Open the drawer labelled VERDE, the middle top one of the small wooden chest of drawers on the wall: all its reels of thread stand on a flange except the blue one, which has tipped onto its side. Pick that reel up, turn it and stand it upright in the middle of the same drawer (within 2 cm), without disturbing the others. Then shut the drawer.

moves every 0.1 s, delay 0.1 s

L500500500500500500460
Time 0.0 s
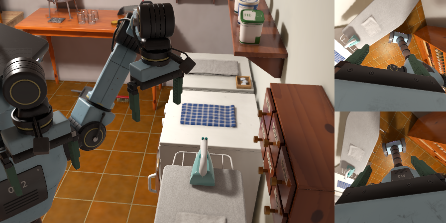C533 R439624383501600500421501438110e369586362 L493615429499600500422499438110e476590495

L503502501500499499460
L509505502499497497460e510508505
L518510505497494495460e515514510
L529516508495490492470
L536519509494488490500
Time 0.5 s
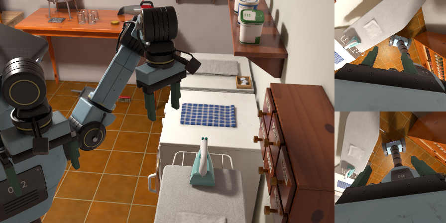C533 R438625383501600500421501438110e369586362 L499618431505600497426502433057e480593497

L538521510494487489500
L539521510494486488500e503514519
L539521510494486488500e501513518
L539520511494487488500
L539520511494487488500
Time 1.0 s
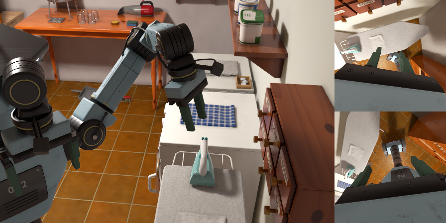C533 R438624383501600500421501438110e369586362 L520630436528596490446507416048e483602508

L539521511493486488500
L539521511493486488500
L539520512494487488500e511523511
L539520512494487488500e512524509
L536519511495487489500e509520507
